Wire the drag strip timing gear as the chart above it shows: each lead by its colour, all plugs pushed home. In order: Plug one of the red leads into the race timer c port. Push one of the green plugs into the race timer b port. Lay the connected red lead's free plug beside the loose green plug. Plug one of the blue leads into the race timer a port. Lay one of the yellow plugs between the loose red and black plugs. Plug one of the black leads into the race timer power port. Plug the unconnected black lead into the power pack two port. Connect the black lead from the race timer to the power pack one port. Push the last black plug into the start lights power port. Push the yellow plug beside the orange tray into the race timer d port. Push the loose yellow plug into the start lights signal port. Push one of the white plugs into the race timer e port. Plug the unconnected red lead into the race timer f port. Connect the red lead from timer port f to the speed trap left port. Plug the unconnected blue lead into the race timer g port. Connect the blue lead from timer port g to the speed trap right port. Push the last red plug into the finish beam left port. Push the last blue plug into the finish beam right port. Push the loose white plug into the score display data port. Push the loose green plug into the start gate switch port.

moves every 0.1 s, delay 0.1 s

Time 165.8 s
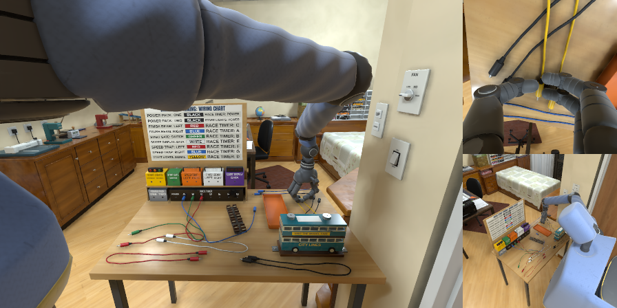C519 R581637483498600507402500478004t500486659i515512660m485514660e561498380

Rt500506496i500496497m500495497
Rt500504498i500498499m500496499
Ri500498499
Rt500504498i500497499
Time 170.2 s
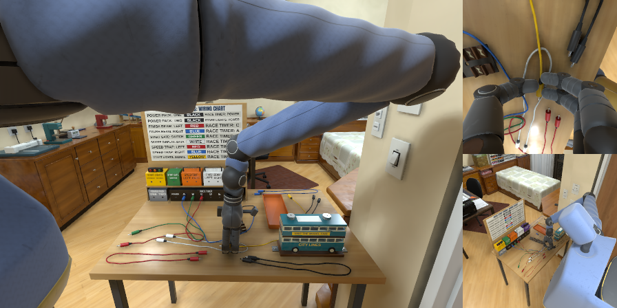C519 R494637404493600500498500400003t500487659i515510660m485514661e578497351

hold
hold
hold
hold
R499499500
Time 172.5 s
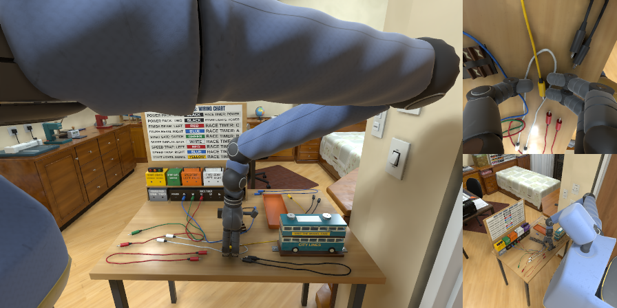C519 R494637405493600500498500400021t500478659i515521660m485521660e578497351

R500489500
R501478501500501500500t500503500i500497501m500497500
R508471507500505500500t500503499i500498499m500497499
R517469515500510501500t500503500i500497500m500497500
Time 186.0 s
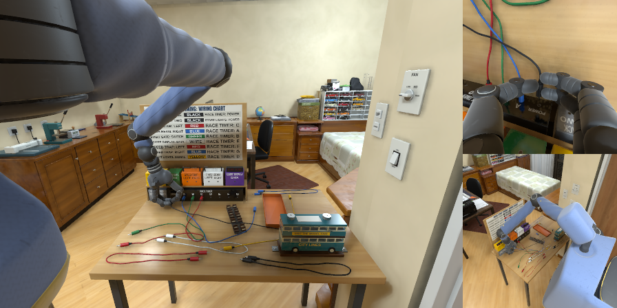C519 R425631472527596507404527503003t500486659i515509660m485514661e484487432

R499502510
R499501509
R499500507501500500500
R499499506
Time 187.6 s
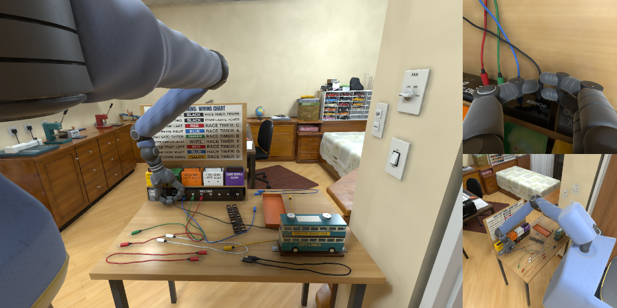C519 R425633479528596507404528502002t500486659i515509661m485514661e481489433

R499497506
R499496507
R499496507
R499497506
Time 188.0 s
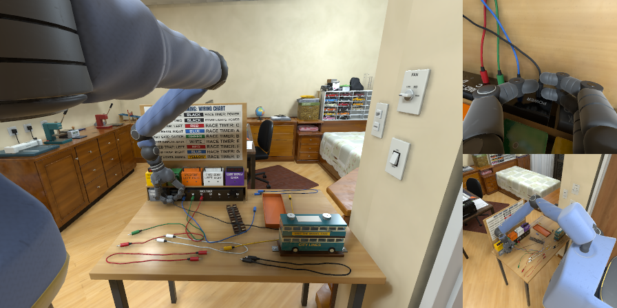C519 R425632480528596507404528502002t500486659i515509661m485513661e481489433

R499497507
hold
hold
hold
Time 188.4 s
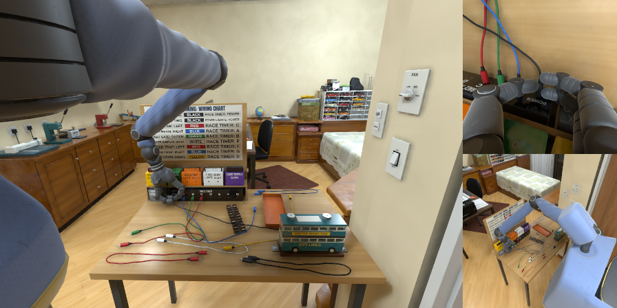C519 R425632480528596507404528502002t500486659i515509661m485513661e480489433

R500497503
R500498500
R500498499t500510493i500493495m500490494
R499499498t500499498i500504498m500500497e498498501
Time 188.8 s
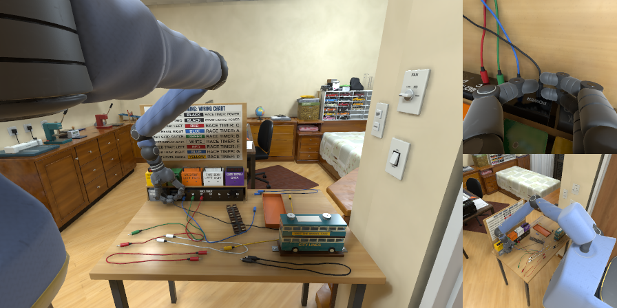C519 R425632480528596507404528502002t500486659i515509661m485513661e481489433

Rt500492501i500511499m500507499
R499498498t500490501i500513500m500508499
Rt500491501i500510501
Rt500497499i500504500
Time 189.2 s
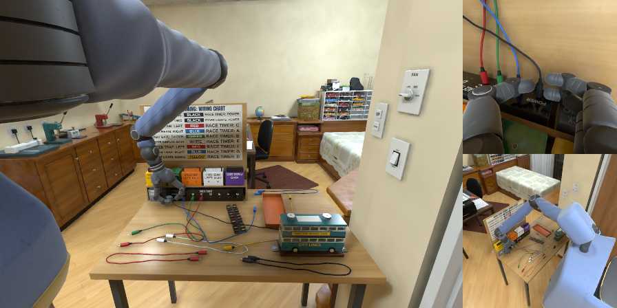C519 R425632480528596507404528502018t500479659i515519660m485519660e480488433

Rt500500499i500501500m500501500
hold
R499497498
R497490494
R496481489500499500500t500504500i500496500m500496500
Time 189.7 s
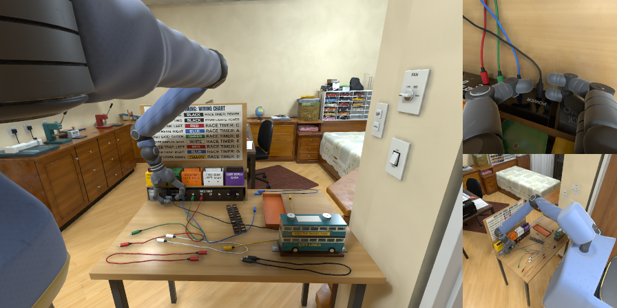C519 R425632479528596507404528502021t500477658i515521660m485521660e481487433

R502473483500496500500t500504499i500498499m500498499
R512471477501492501500t500503500i500497500m500497500
R526474468502487503500t500503499i500497499m500497499
R538480459503482504500t500507496i500494497m500494497e566479476
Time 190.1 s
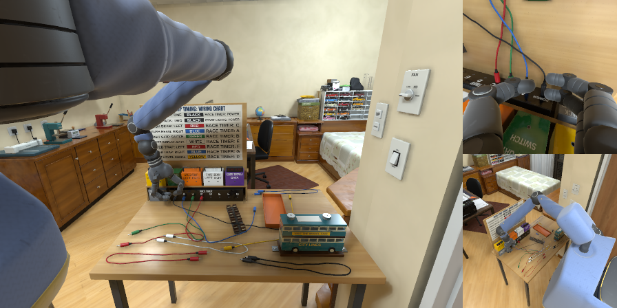C519 R427623473527596510404527496016t500481658i515519659m485519659e488480431

R543489455503479505500t500501500i500499500m500499500e571483470
R542496455502479505500t500498502e568486467
R539498458501481505500i500502502m500503502e567490463
R536499462501482505500e567499459
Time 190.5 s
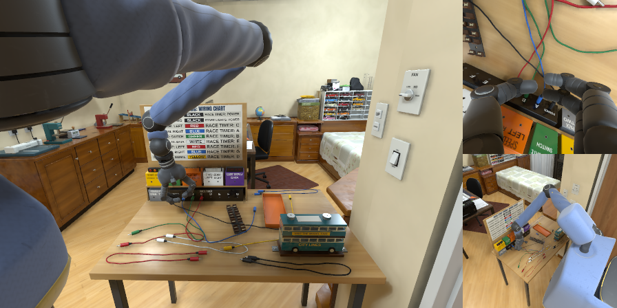C519 R443618455516596521407522470010t500483657i515516659m485516659e516472418

R535499464501483505500i500501501m500501501
R534499465501484505500
R532499467500485504500
R530498469500485504500e558509443
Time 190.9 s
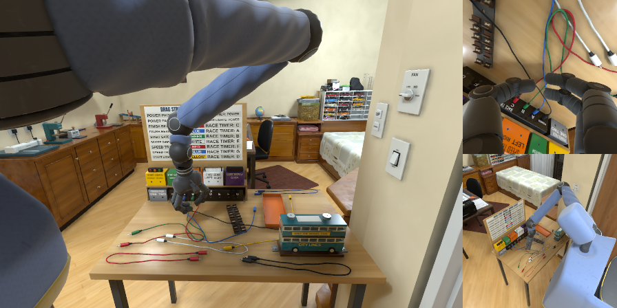C519 R458618440503597526417517447014t500481659i515517660m485518660e544472398

R529499469500485504500e554510440
R529499469500485505500e553513433
R530499469500486505500
R531498470500486504500
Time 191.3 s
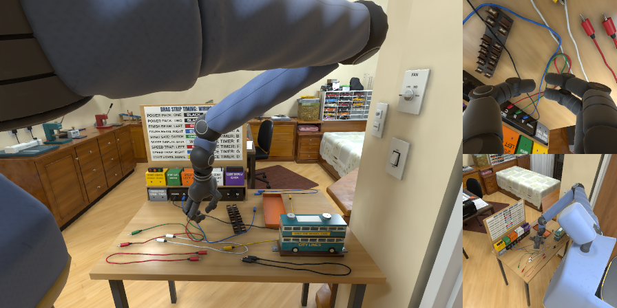C519 R471618426492596525430512430014t500481659i515517660m485518660e565476373

R530499469499486504500
R530499469499485504500
R530499469499485505500
R531499468498485504500
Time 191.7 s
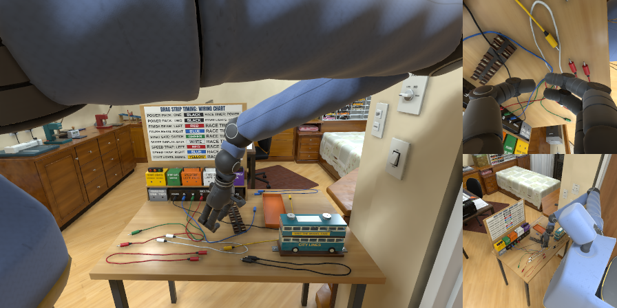C519 R484617413481596522446508416014t500481659i515517660m485518660e582484341

R532499468498485504500
R531501469498485504500
R530504470498485504500
R526508475498488503500
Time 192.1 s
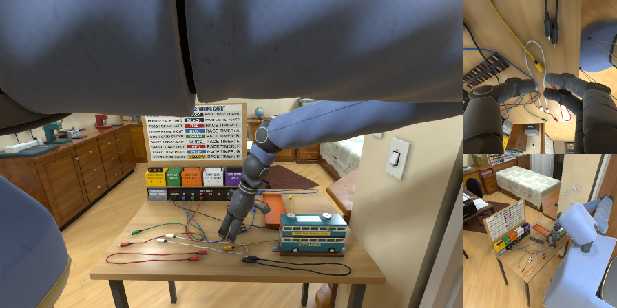C519 R497618399470594514465503406014t500481659i515517660m485518660e588494311

R518512482498491502500e502504481
R510510490e501497497
R503505495499498500500
hold
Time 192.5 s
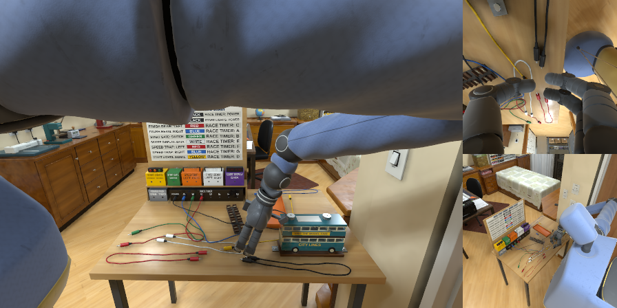C519 R505622391465593508478500402014t500481659i515517660m485518660e589496301

hold
hold
hold
hold
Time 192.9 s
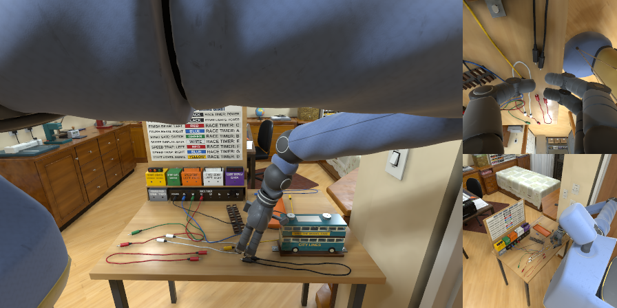C519 R506623390465593508479500402014t500481659i515517660m485518660e589496301

hold
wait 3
R498503500500500495500
R497508500499500490500
R495513499497500486500
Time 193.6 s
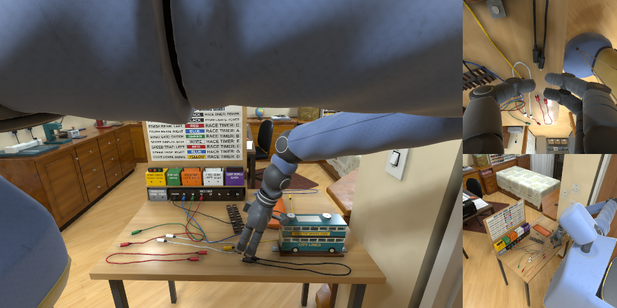C519 R505624391469595507479501402014t500481659i515517660m485518660e589495307

R495516499496500484500e491496553
R496516500497500485500e490501550
R497516499498499488500e490505541
R498515498499499493500e493507525
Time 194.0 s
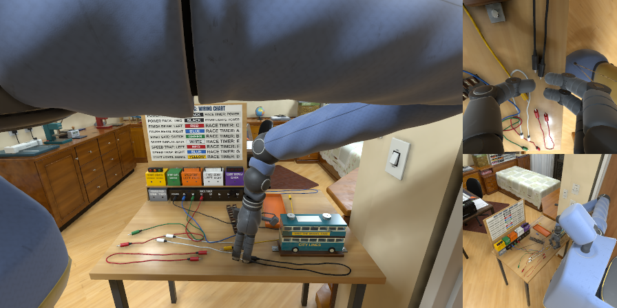C519 R505630391487599503479500402014t500481659i515517660m485518660e586494323

R500515498500500497500e495508512
R507510497
R513503496
R516499494
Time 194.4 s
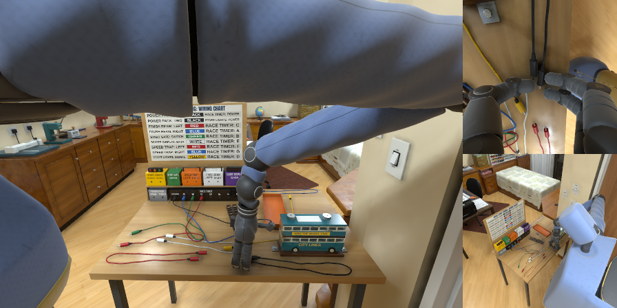C519 R506637390493600502479500402014t500481659i515517660m485518660e585496330

R515498495
R507498497500500499500
R500499499
R497499501
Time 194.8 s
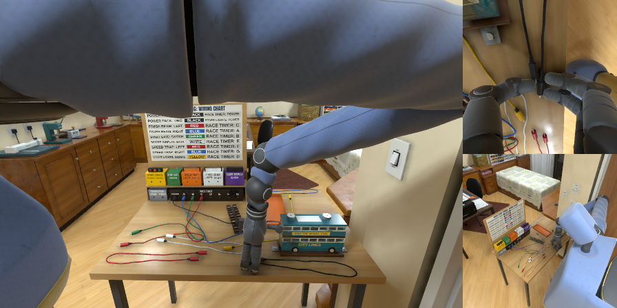C519 R511637389493600502480501402014t500481659i515517660m485518660e586496324

hold
R499498499
hold
hold
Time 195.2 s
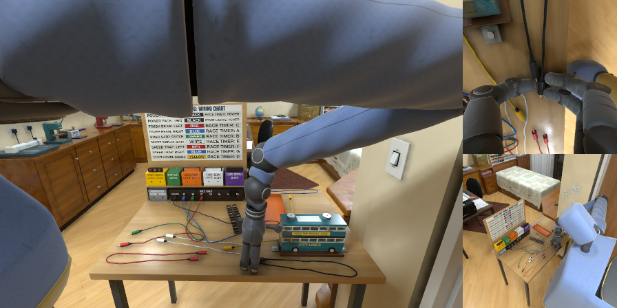C519 R511637389494600502480500402014t500481659i515517660m485518660e586496325

hold
hold
hold
R504499497500498500500
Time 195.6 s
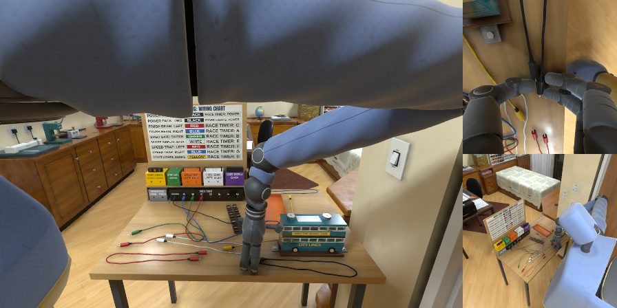C519 R511637389494600502479501402014t500481659i515517660m485518660e586496325

R509499495500497501500
R504498496500498501500
R496498499500499500500
hold
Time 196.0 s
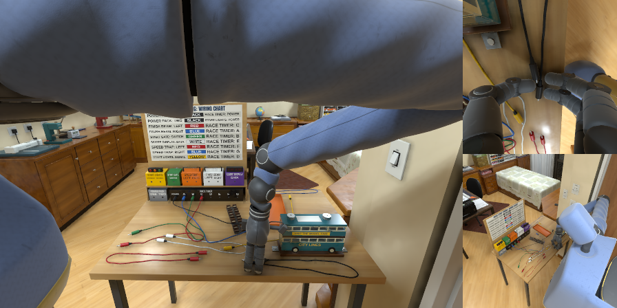C519 R513637388493600502482500402014t500481659i515517660m485518660e587496321

R497499500
hold
hold
hold
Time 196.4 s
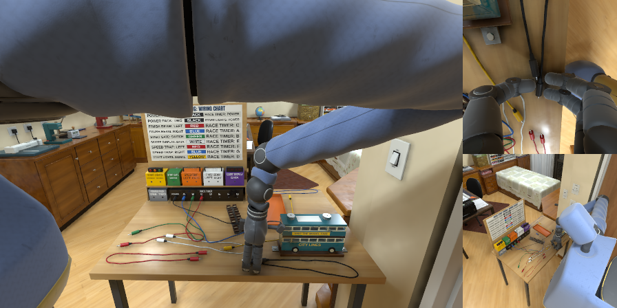C519 R512637388493600501483500402014t500481659i515517660m485518660e586496323

hold
hold
hold
R504499499
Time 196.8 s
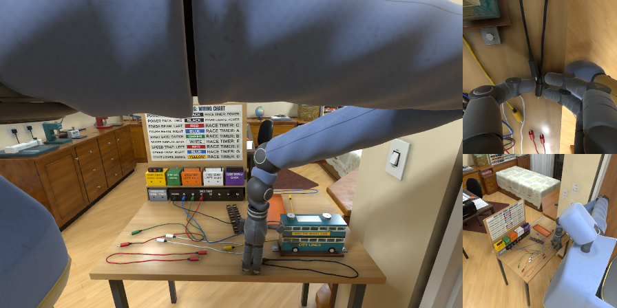C519 R512637388493600501483500402014t500481659i515517660m485518660e586496323

R507499498
R502498498
R494498500
hold
